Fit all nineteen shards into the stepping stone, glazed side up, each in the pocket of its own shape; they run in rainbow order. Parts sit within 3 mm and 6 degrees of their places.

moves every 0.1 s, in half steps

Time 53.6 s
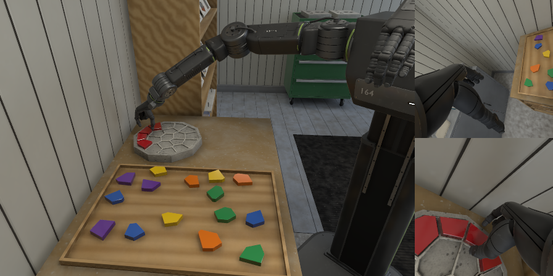C530 R441627497500600502409499542032t513508605i513570606m506537555r491535548l481535544e531549504 L572534363500600500577500563081t513510603i518411604m503410605r489410602l476412586e660481338

R546482440504452499500t500491500m500499506r500499504l500499503
R562494416506434498500m500500505l501499505
R571498399508420498500r500500502
R580500386508412498500l501499502
R585500380508408498500m500500501r500500502l500500501
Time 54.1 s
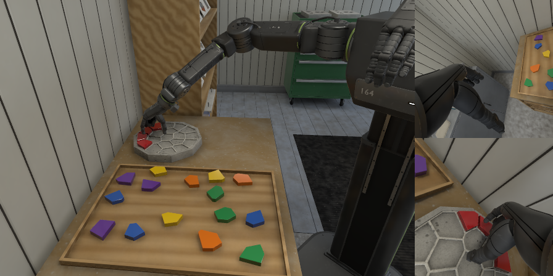C530 R452625479498600507400499492043t513501605i513578606m506536561r492534553l482533549e536546513 L572534363500600500577500563081t513510603i518411604m503410605r489410602l476412586e660481338

R586502377506406500500l500500501e498498501
R588502377506404500500r500500502e491498490
R588502377505404503500e487496485
R590502376505404503500r500500502e480498477
R590502378505404503500r500500501e476498470
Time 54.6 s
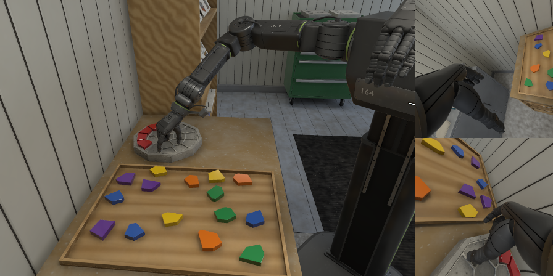C530 R469625454491599509427499432043t513501605i513578606m506536562r492534555l482533550e538545514 L572534363500600500577500563081t513510603i518411604m503410605r489410602l476412586e660481338

R590502378505404503500e469498459
R589502381504406505500e464500452
R584506386502410506500e463502447
R574514400500422506500
R561524419499438504500
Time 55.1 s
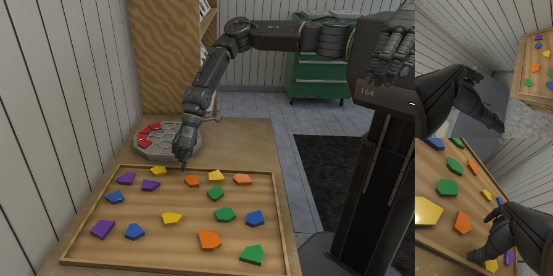C530 R484626432482598503481500402043t513501605i513578606m506536562r492534555l482533550e533545508 L572534363500600500577500563081t513510603i518411604m503410605r489410602l476412586e660481338

R544526445499458502500
R532524467500474500500
R520514483
hold
hold
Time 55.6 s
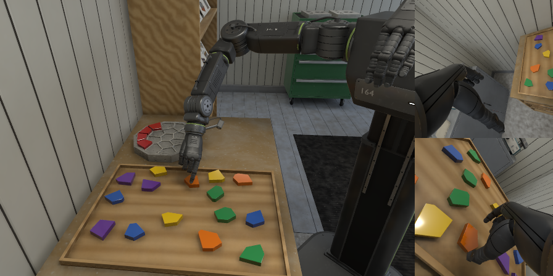C530 R488630426482598500496500400043t513501605i513578606m506536562r492534555l482533550e530547503 L572534363500600500577500563081t513510603i518411604m503410605r489410602l476412586e660480338

hold
R508498498501500502500
hold
R510506499t500505500i500496500
R510522499
R510532499i500496500
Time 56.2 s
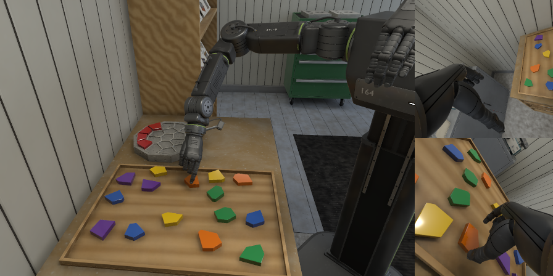C530 R488632426481598500497499400038t513504605i513575606m506536562r492534555l482533550e530547502 L572534363500600500577500563081t513510603i518411604m503410605r489410602l476412586e660481338

R510534497t500504500i500496500
R510526497i500496500
R510516497t500503500i500496500
R510506497t500503500i500496500
Rt500504500i500496500
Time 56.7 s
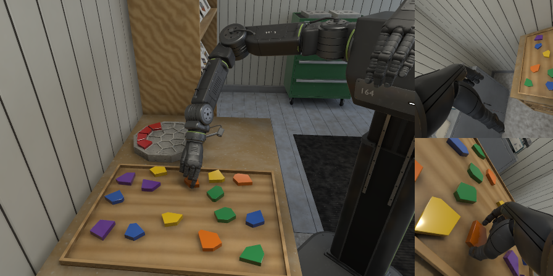C530 R488637426481598500497499400031t513509605i513569606m506536562r492534555l482533550e529550500 L572534363500600500577500563081t513510603i518411604m503410605r489410602l476412586e660481338

Rt500504500i500496500
Rt500504500i500495500
Rt500501500i500497500
Rt500507499i500493499m500500499r500500499l500500499
Rt500512498i501488498m500500497r500500497l500500498
Rt501514498i502487498l501500498
Rt501515498i502485498m500500497l501501498
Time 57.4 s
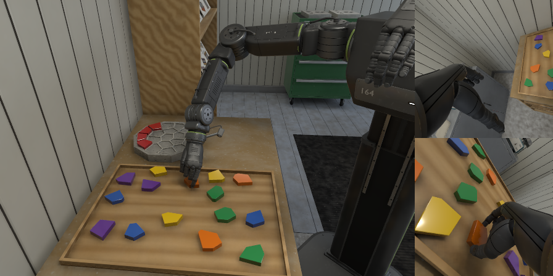C530 R488637426481598500497499400026t513512604i513565605m506536559r492534553l482533548e529550500 L572534363500600500577500563081t513510603i518411604m503410605r489410602l476412586e660481338

Rm500500497r500500498l501501498
R508490498r500500498
R508480500m500500497r500500498l500500498
R507464502501504502500
R503448510501510502500m500500497r500500498l500500498
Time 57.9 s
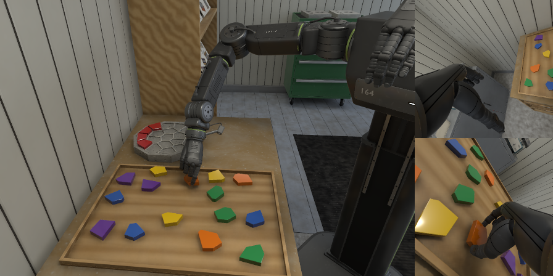C530 R487634426481598500496499400026t513512604i513565606m506536555r492534550l482534545e529549501 L572534363500600500577500563081t513510603i518411604m503410605r489410602l476412586e660481338

R494442527498524501500
R483442547498540501500
R471456570496558501500t501515498m500501499r500501498l500501498
R457474593496576501500
R449488606495588504500
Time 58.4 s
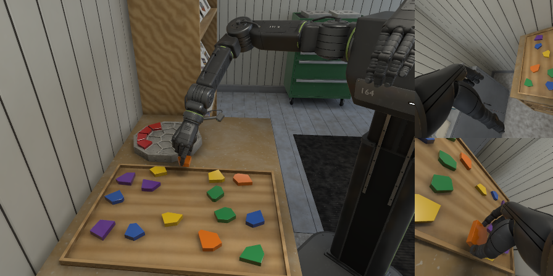C530 R481625439482598505461497408027t513512604i513565606m506537553r492535548l482535543e536546511 L572534363500600500577500563081t513510603i518411604m503410605r489410602l476412586e660481338

R443496614495594506500
R442498616494596508500
R440500619494596508500i501486497r500501499
R440500619496596507500
R440500619496596507500
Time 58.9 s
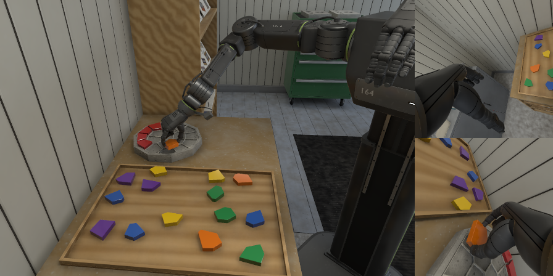C530 R467625464485598513412492453027t513512604i513565605m506537553r492535547l482535543e541546518 L572534363500600500577500563081t513510603i518411604m503410605r489410602l476412586e660481338

R443500620499596509500
R442500618500596508500
R445500615500594508500
R449500606502586508500
R459502590502574508500e456510446
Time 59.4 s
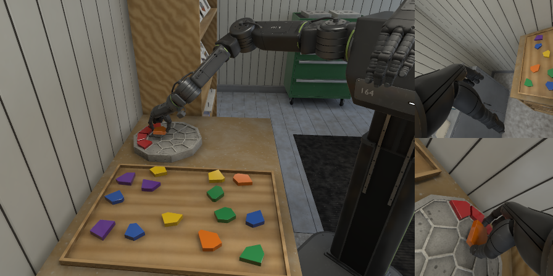C530 R455625488491597520402487517027t513512604i513565605m506537553r492535547l482535543e539547516 L572534363500600500577500563081t513510603i518411604m503410605r489410602l476412586e660481338

R469506568504558505500
R481508546503540503500
R493510525
R501510510
hold
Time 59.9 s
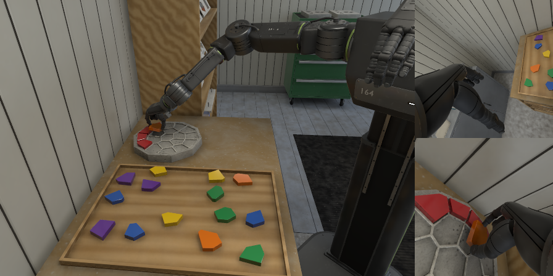C530 R451627496494597523409485538027t513512604i513565605m506537553r492535547l482535543e535548510 L572534363500600500577500563081t513510603i518411604m503410605r489410602l476412586e660481338

hold
hold
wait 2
R506506498
R508514498502500499500
R508520498
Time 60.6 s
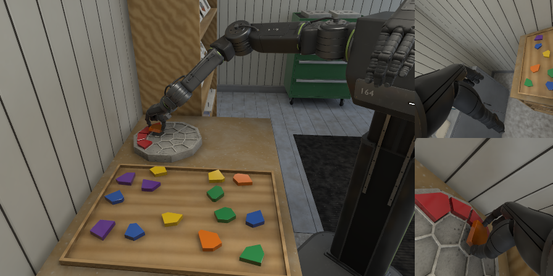C530 R451628496494597524409485538027t513512604i513565605m506537553r492535547l482535543e534548510 L572534363500600500577500563081t513510603i518411604m503410605r489410602l476412586e660481338

R508520498
R506514500
R506510500
hold
hold
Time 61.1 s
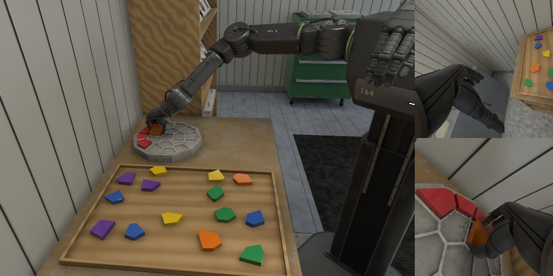C530 R451631495494597524409485538027t513512604i513565605m506537553r492535547l482535543e534549508 L572534363500600500577500563081t513510603i518411604m503410605r489410602l476412586e660481338

hold
hold
R506500500t501508499i500493499
Rt499500500i500499500
Rt500499500i500501500
R506494500t500498500i500501500
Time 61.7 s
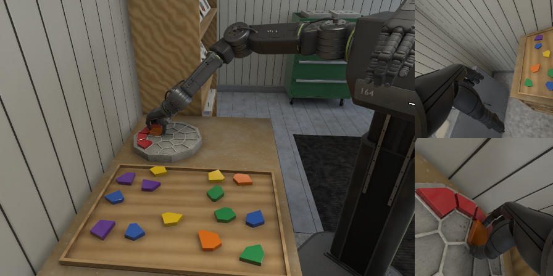C530 R451631495494597524409485538029t513510604i513567605m506537553r492535547l482535543e534550508 L572534363500600500577500563081t513510603i518411604m503410605r489410602l476412586e660481338

R506486500t500498500i500502500
R508476498t500498500i500503500
R511470488500496500500t500493500i500509500m500499503r500500502l500499503
R515468474500490500500t500491500i500510500m500500505r500499503
R525476446498478499500i500508500m500500505r500498506l500498505
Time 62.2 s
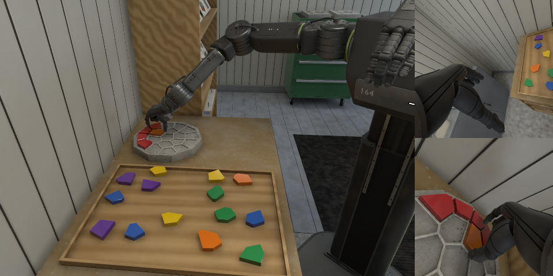C530 R452626493493597524407485535041t512502605i513576605m506537556r492535549l482534545e535548510 L572534363500600500577500563081t513510603i518411604m503410605r489410602l476412586e660481338

R536488418495466497500t500496500m500500505r500499505l500500503
R547496387493454498500m500500505l500500503
R556500363493444496500r500500502
R562500347493436496500r500500502l501499502e483500478
R566500340492434494500r500500502
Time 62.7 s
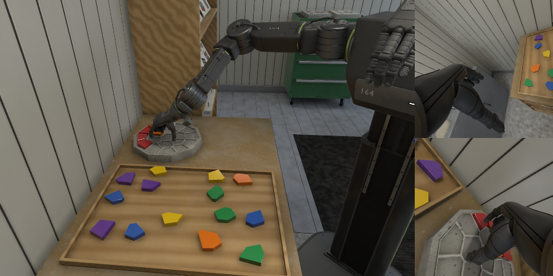C530 R461625468488598516401488501045t513500605i513578605m506537562r492534554l482533549e536548512 L572534363500600500577500563081t513510603i518411604m503410605r489410602l476412586e660481338

R565500338493432492500
R567500337493432492500
R567500335493432492500
R567500335493432492500e461504435
R565500336495432491500e457502421
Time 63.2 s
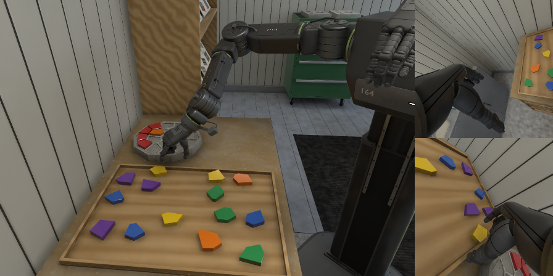C530 R474625434488599506411492455045t513500605i513578605m506537562r492534555l482533550e531548504 L572534363500600500577500563081t513510603i518411604m503410605r489410602l476412586e660481338

R565500336495432491500e456500411
R565502336496432489500e457498400
R565500336496432489500e456492384
R567500335499432490500 Le473498506
R567500335499434490500e468486361
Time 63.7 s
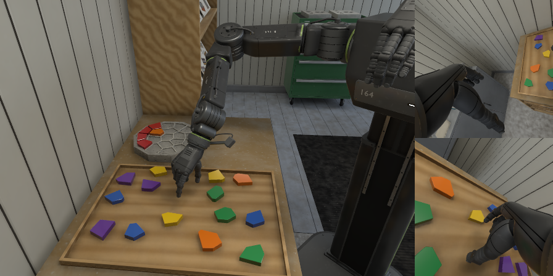C530 R487626400494600501442497418045t513500605i513578605m506537562r492534555l482533550e523546485 L572534363500600500577500564081t513510603i518411604m503410605r489410602l476412586e660481339

R568500341501434489500e478486352 Le470492505
R566506348499438490500
R558510367500446492500
R548522391498458494500
R536524426499470496500
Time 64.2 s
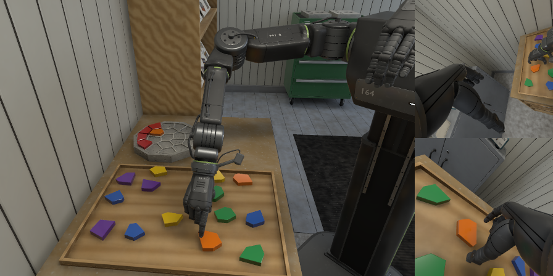C530 R497627374500600501475501403045t513500605i513578605m506537562r492534555l482533550e521545459 L572534363500600500577500563081t513510603i518411604m503410605r489410602l476412586e660480339

R526522456499482498500
hold
hold
hold
hold
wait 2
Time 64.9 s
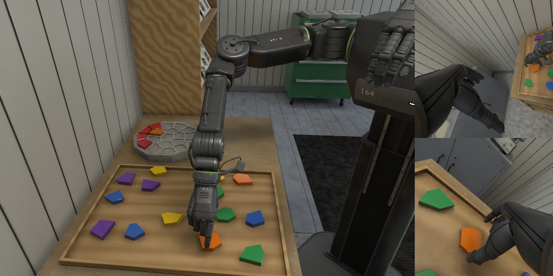C530 R499630368501600500483500401045t513500605i513578605m506537562r492534555l482533550e522549454 L572534363500600500577500563081t513510603i518411604m503410605r489410602l476412586e660480339

R507500502
hold
R507500502
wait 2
R509516501t500504500i500495500
R509530501
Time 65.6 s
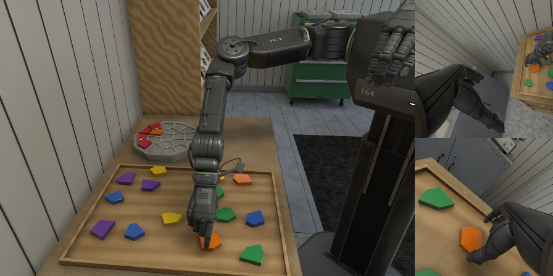C530 R499632368501600500483500401042t513502605i513576605m506537562r492534555l482533550e522550454 L572534363500600500577500563081t513510603i518411604m503410605r489410602l476412586e660480339

R509536501499500502500t500504500
R506532500t500504500i500496500
R509522501t500504500i500495500
R508512500t500504500
Rt500504500i500495500
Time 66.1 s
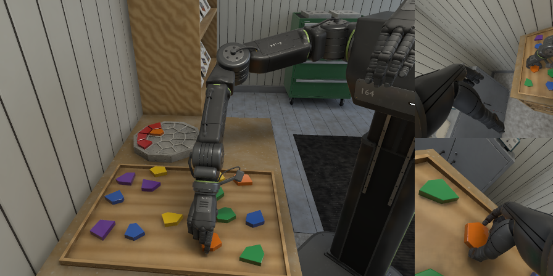C530 R499637368500600500483500401033t512507604i513569605m506537562r492534555l482533550e522554452 L572534363500600500577500563081t513510603i518411604m503410605r489410602l476412586e660480339

Ri500495500
Rt500504500i500495500
Rt500502500i500497500
Rt501508499i501493499m500500498r500500499l500500499
Rt501513499i501488498m500500497r500500497l500500498
Rt501514499i501487498
Rt501515499i501485498m500500497l501500498
R509490501t501515498r500500498l501500498
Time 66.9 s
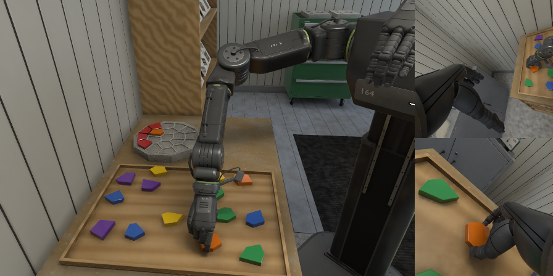C530 R499638368500600500483500401029t513510605i512566605m506537558r492534552l483533547e523555452 L572534363500600500577500563081t513510603i518411604m503410605r489410602l476412586e660480339

R509480501m500500497r500500498e500500500
R507464508r500500498l500500498e497488509
R503450518500504500500e494478521
R493440538502508499500m500500498r499500498l500500498e492470536
R479442563502514501500
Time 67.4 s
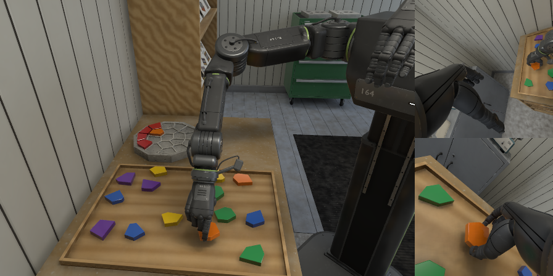C530 R497629372500600500481500402029t513510604i512566605m506537555r492534550l482533545e521549456 L572534363500600500577500563081t513510603i518411604m503410605r489410602l476412586e660480339

R465454590502518501500
R453472619500524500500t500514498m500500498r500501498l500501499
R444488638500528500500
R441494648502530499500e508506602
R439498650502530499500e514508594
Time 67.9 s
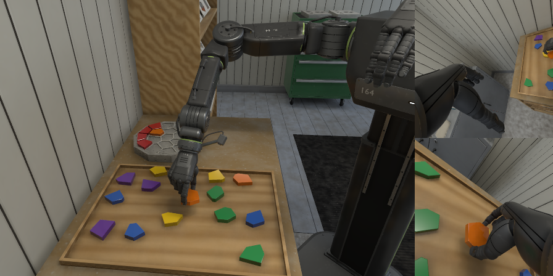C530 R485625397500600500464500407029t512510604i512566605m506537553r492534548l482534543e521543476 L572534363500600500577500563081t513510603i518411604m503410605r489410602l476412586e659480339

R439498648502530499500e522510592
R439498648502530499500e523516583
R439498650502530501500e525516574
R437498651502530501500e526516565
R437498651502530501500e525518555
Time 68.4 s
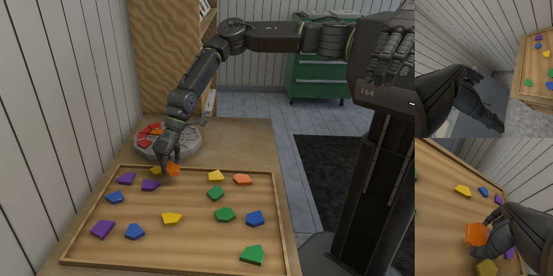C530 R470625428501600500444500417029t512510604i512566605m506537553r492534548l482534543e527544496 L572534363500600500577500563081t513510603i518411604m503410605r489410602l476412586e660481338

R437498651502530499500e524520545
R439496648502530499500e518520532
R441496643502530499500e512518519
R445496634501528502500
R455500612501524502500
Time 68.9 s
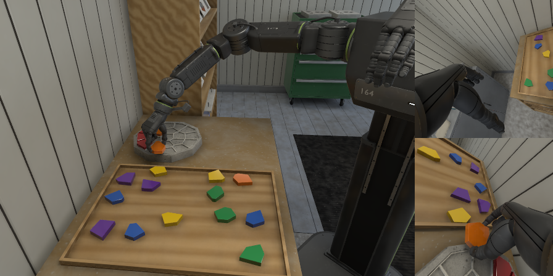C530 R456625458501600500428501430029t512510604i512566605m506537553r492534548l482534543e532546506 L572534363500600500577500563081t513510603i518411604m503410605r489410602l476412586e660481338

R468506585501518502500
R480512556502512501500
R492512530
R502510512502504499500
hold
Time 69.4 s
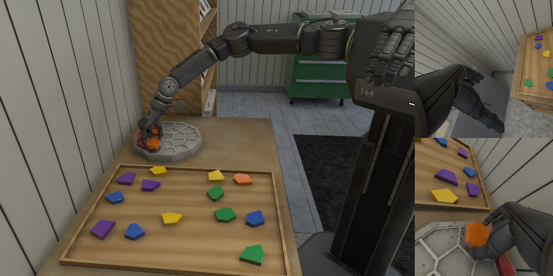C530 R451628468501600500424501435029t512510604i512566605m506537553r492535548l482534543e532549506 L572534363500600500577500563081t513510603i518411604m503410605r489410602l476412586e660481338

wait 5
R510494497
hold
hold
R511500496501500502500
R513508496503500503500
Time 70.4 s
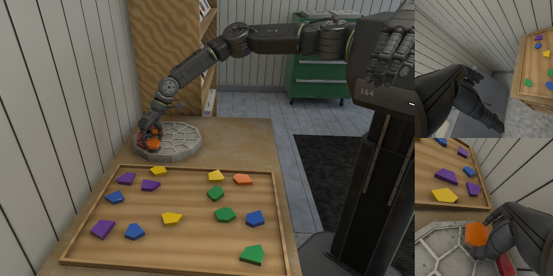C530 R451628468501600500424501436029t512510604i512566605m506537553r492535548l482534543e532549506 L572534363500600500577500563081t513510603i518411604m503410605r489410602l476412586e660481338

R511514496
R510514497
R510510497
R510504497
R510500497
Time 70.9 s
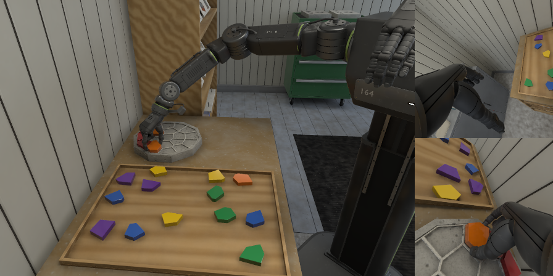C530 R451632468500600501424501435029t512510604i512566605m506537553r492535548l482534543e532550505 L572534363500600500577500563081t513510603i518411604m503410605r489410602l476412586e660481338

hold
hold
hold
R508496498t500507499i501492499r500501500
Rt501500500i500499500r500500499
Rt500499500i500501500r500499500
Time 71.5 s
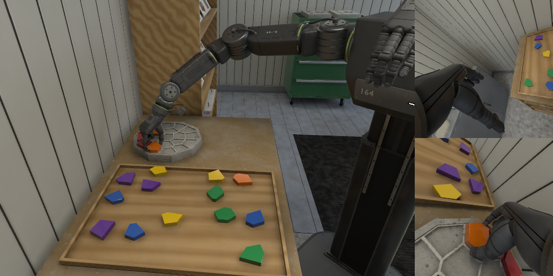C530 R451632468500600501424501436030t512509604i512566605m506537553r492535548l482534543e532550505 L572534363500600500577500563081t513510603i518411604m503410605r489410602l476412586e660481338

R510490497t500499500i500502500r500499500
R510482497t500498500i500502500
R512470498501498502500t500498500i500503500
R515462495501494502500t500493500i500509500m500499503r500500502l500500502
R522460491501486502500i500510500m500500505r500501504l500499503
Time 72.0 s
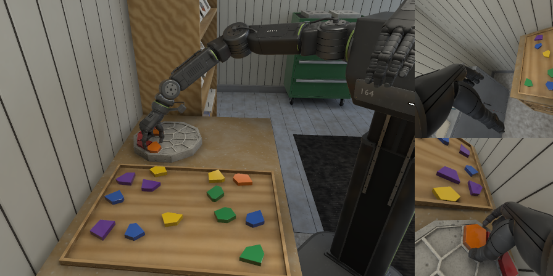C530 R452629468499600501424501435036t512505604i512571606m506537554r492534548l482534544e533549507 L572534363500600500577500563081t513510603i518411604m503410605r489410602l476412586e660481338

R536470483500470500500i500507500m500501506r500500504l500499502
R551482474500454500500m500500505l500499504
R567490465500436500500m500500504r500500502
R579496459500422500500m500499503r500500502
R587498455499412498500e487508479
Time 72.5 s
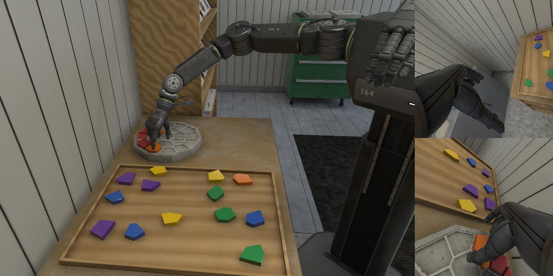C530 R461625463498600502450501413044t512500604i512578606m506537561r492534553l482533549e535549511 L572534363500600500577500563081t513510603i518411604m503410605r489410602l476412586e660481338

R590498453499410498500r500500502l501500501
R592498451499408498500
R594498450499408498500r500500502
R594498450499406498500l500500501
R592500451499406498500
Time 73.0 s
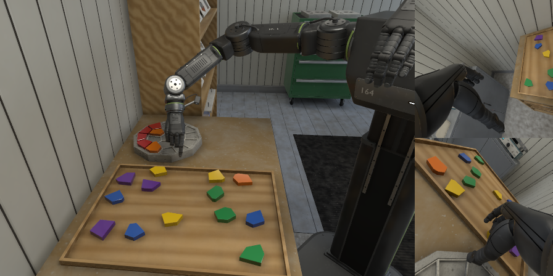C530 R479625453498600501513501401044t512500604i512578606m506536562r492534555l482533550e534549509 L572534363500600500577500563081t513510603i518411604m503410605r489410602l476412586e660480338

R592500451499406498500
R592500453499406498500
R592500451499406498500e465510442
R592500453501408498500
R590500452501408498500
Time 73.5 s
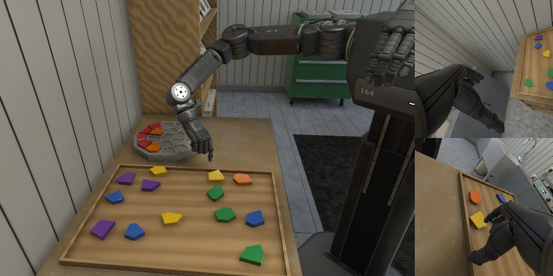C530 R497626443498600499572500430044t512500604i512578606m506536562r492534556l482533550e530550503 L572534363500600500577500564081t513510603i518411604m503410605r489410602l476412586e660481338

R592498451501408498500
R592500451501406498500e466500425
R590500452501406498500e467486418
R588502454502410499500e463474407
R583504456502414499500e469470405
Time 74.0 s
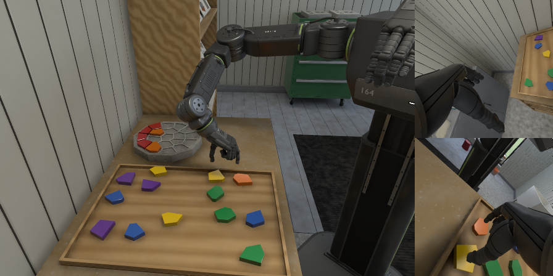C530 R513626434500600499599500484044t512500604i512578606m506536562r492534556l482533550e525548490 L572533363500600500577500563081t513510603i518411604m503410605r489410602l476412586e660480338

R572514463502426499500e474482410
R558520472502440499500e482496422
R542526481499460498500e489510445
R528522489499476498500
R515516495
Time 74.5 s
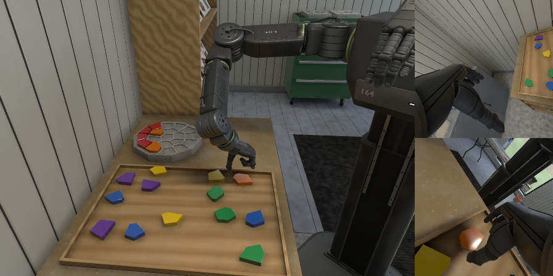C530 R526629427501600499595500530044t512500604i512578606m506536562r492534556l482533550e521545477 L572534363500600500577500563081t513510603i518411604m503410605r489410602l476412586e660481339

hold
hold
hold
R504516499501500502500t500504501i500499500
R504532501t500506501i500496500
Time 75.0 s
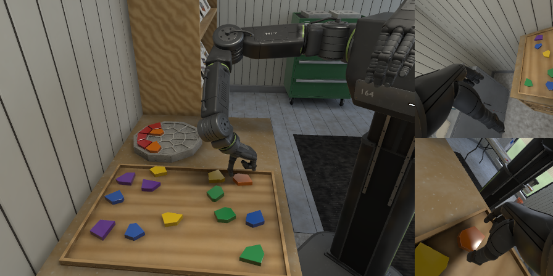C530 R526632427501600499595500532042t512502605i512578606m506536562r492534556l482533550e521546476 L572534363500600500577500563081t513510603i518411604m503410605r489410602l476412586e660481339

R506538500t500505500
R504534501i500496500
R504522501t500502500i500496500
R504514501t500503500
Rt500503500i500496500
